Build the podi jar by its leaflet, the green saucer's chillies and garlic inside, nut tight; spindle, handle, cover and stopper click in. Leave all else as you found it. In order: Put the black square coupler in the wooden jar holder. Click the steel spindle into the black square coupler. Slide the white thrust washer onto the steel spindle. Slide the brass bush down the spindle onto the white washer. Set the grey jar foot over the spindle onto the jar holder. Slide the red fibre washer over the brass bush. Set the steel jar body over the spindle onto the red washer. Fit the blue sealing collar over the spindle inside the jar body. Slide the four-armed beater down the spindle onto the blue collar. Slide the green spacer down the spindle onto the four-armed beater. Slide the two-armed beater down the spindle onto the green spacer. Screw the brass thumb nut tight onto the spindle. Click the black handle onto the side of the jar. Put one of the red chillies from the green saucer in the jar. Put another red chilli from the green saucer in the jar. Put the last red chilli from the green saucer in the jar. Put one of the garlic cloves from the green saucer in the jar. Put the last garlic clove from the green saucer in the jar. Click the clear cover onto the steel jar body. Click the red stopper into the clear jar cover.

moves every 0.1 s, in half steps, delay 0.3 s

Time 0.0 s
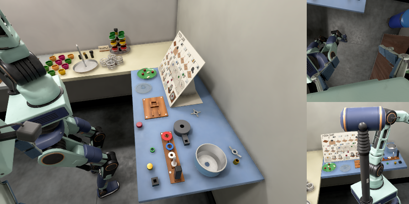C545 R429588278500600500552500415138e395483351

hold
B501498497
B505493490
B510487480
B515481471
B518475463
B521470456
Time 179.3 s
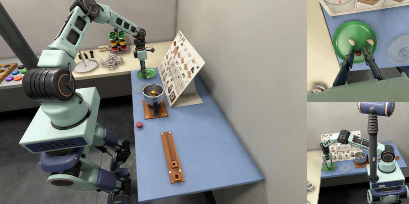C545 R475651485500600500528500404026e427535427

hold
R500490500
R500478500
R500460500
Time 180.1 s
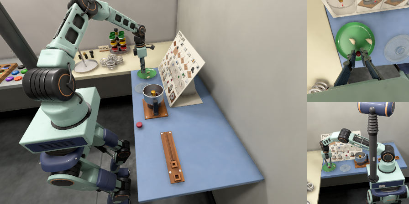C545 R475643484500600500528500404019e426530424

R516464409498520501500e487438462
R515468405498520501500e489444462
R515472405498520499500e492446459
R515472403500520500500e495450455
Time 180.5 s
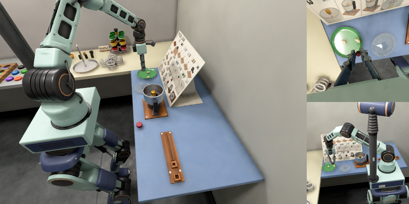C545 R477633469500600501516501401019e424516417

R515472403499520502500
R517470403498520501500
R517470403498520499500
R515470403498520499500
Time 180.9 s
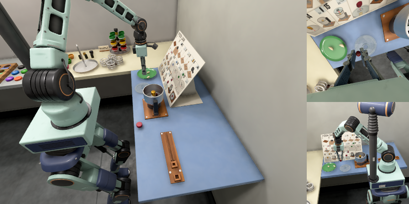C545 R481627447500600501501501400019e423504406

R515472403498520501500
R518472401498520501500e499468456
R517476405498520501500
R513486419498516499500
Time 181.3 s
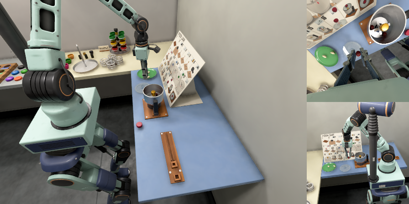C545 R484620426500600501485501401019e424494394

R512498431498512499500
R507508456498508499500
R503514480
R502512494
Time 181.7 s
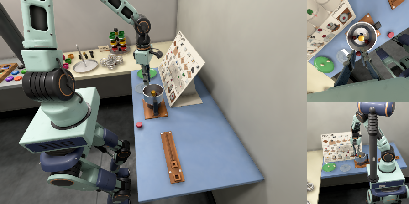C545 R487617407500600501473501404019e425489386

hold
hold
hold
hold
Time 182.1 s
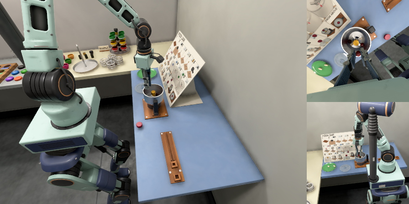C545 R487619405500600501471501404019e426489386

hold
R499500502
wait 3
R500508500
R501518498
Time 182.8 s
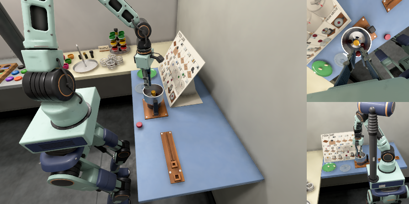C545 R487619405500600500472500404019e425489386

R501532498
R501542498
R500542500
R500536500
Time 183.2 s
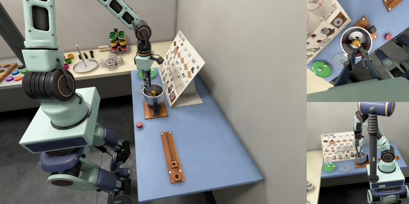C545 R487623405500600500472500404019e427491389

R500526500500502500500
R500516500500502500506
R500508500500500500500
hold
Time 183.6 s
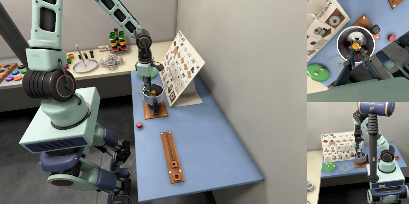C545 R487631405500600500471500404019e431494393

hold
hold
hold
R500488500
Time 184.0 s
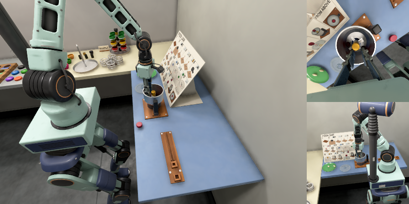C545 R487632405500600500471500404025e432495394

R498474499
R498452499
R500436500e467476469
R501432504500498500500
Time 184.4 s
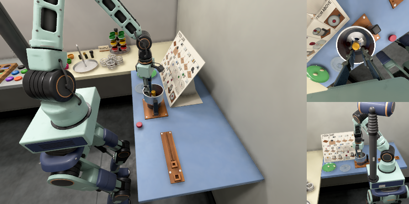C545 R487630405500600500471500404025e431494393

R499444510500496500505
R499466535500490500500
R496492561498484501500
R496512586498476501500
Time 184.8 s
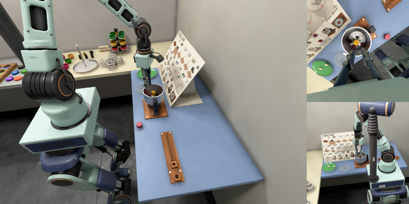C545 R487616406500600501472501404025e424488384

R495526598500472500500
R494532602502472501500e503540561
R493532606502472501500
R493532606502470499500
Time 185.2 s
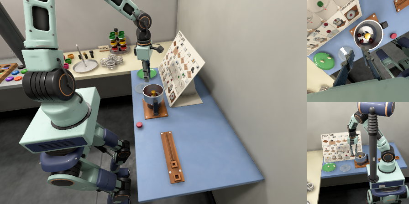C545 R486617422500600499489499401030e424493392

R493532604502470499500
R494532600502472501500
R496532602502472501500
R495534604502470499500e510560550
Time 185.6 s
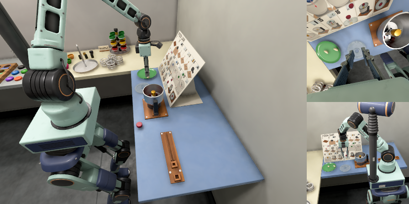C545 R485624446500600499511499401030e426503405

R494532602502470499500
R491532603502472499500
R496534600502472499500
R497538584502476501500
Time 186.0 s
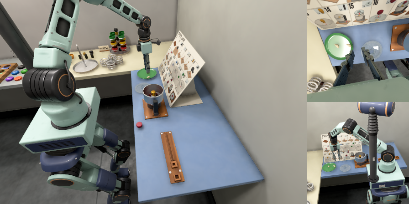C545 R484631465500600499530499405030e428513414

R497538565502480501500
R500534539502488499500
R501526519502494499500
R502512507
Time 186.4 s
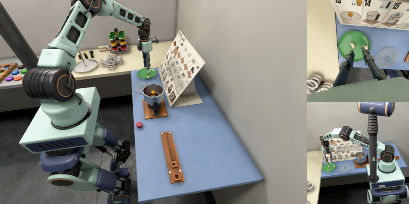C545 R483639487499600499550499413030e434533424

hold
hold
hold
hold
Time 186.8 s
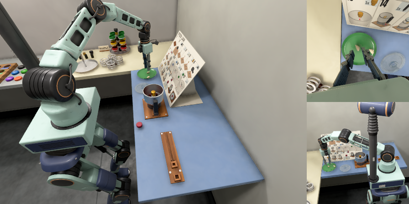C545 R483643489500600500552500415030e435536426

R500510500500498500500
R500522500500496500500
R500534500
R500536500
R498530499
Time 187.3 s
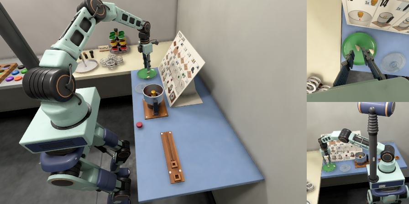C545 R483644489500600500552500415030e435536426

R500518500
R500508500
hold
hold
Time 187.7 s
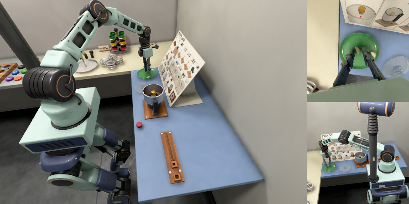C545 R482651489500600500553500415030e436541427

R501500498500500500483
hold
hold
hold
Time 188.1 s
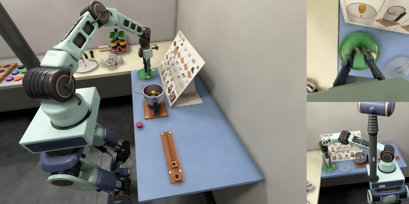C545 R482652489500600500553500415030e436541427

hold
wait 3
R500490500
R500478500e492490498
R500460500e491480496
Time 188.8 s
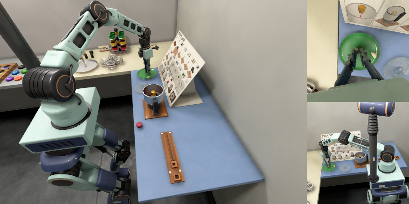C545 R483652489500600500553500415014e436541427

R501446496500502500500e492468490
R505444472500510500500e490450483
R509450449500516500500e488438476
R515456427500522500500e487432470
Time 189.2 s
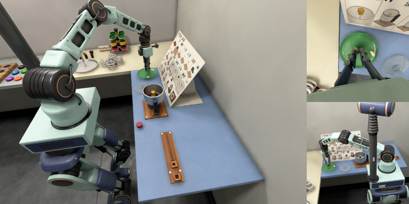C545 R483647489500600500553500415014e434538426

R519462412499524502500e489432464
R519466406499526502500
R519468404498526499500
R519468404498526499500
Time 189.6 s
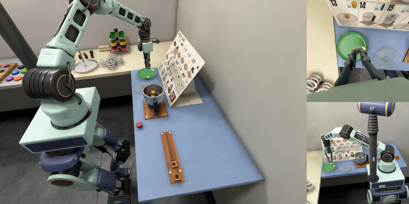C545 R485635476500600501541500409014e431521419

R520468402498526501500
R522468402498526501500
R521468404498526499500e494460459
R519470404498526499500e494464461
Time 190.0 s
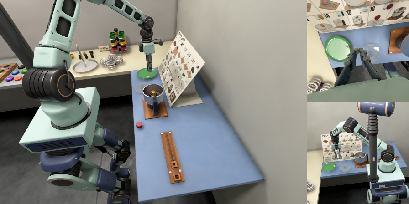C545 R489628455500600501522501403014e430508409

R519470404498526501500e498464460
R521468404498526501500e501466459
R521470404498526499500e501470457
R519476404498526499500e502474459
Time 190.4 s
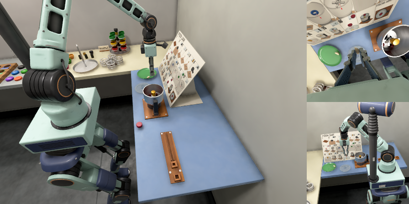C545 R493621433500600501502501400014e430498399

R519486406498526501500e507478467
R516504422498522501500e513490481
R513522441498516499500e516500496
R509526467500510500500e513508505
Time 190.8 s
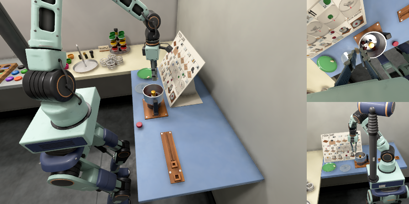C545 R498615412500600501482501402014e430492390

R504524486500506500500e510510511
R501514496e504506507
Re501500504
hold
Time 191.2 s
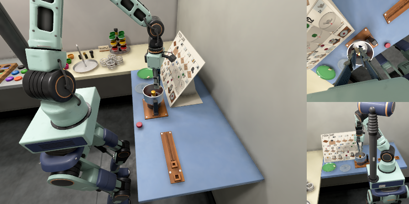C545 R500618401500600501472501404014e433492389

hold
R499502502500492500500
R499508504500484500500
R501518504500482500500
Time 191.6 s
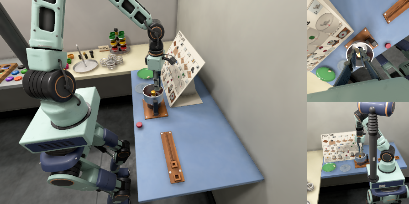C545 R500620401500600500471500404014e434493390

R501530502500484500500
R502542501
R500548500
R500542500
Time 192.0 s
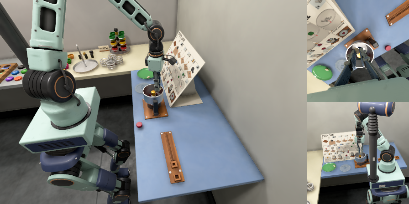C545 R500622401500600500480500402014e435494391

R500532500
R500524500
R500516500500500500506
R500508500
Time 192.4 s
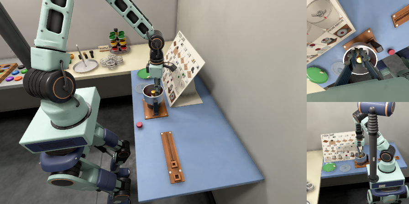C545 R500632402500600500484500401014e441498395

hold
hold
hold
hold
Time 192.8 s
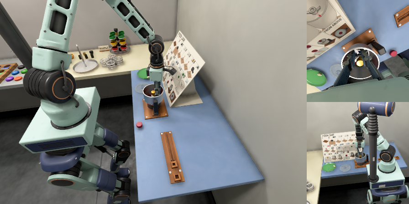C545 R500635402500600500484500401021e442500396

R500488500
R500476500
R500456500
R500436500
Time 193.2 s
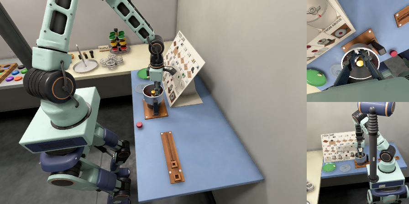C545 R500635401500600500484500401021e442499395

R498418499
R498412499500500500509e458468464
R500422500498498499500
R498442506498496499500
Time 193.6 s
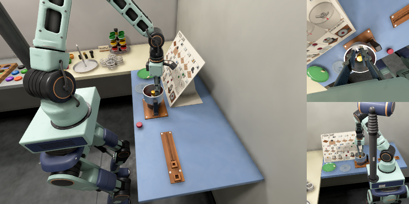C545 R500623402500600501483500401021e435493389

R496468524499492502500
R491492543499486502500
R485516564498478499500
R481530580500472500500
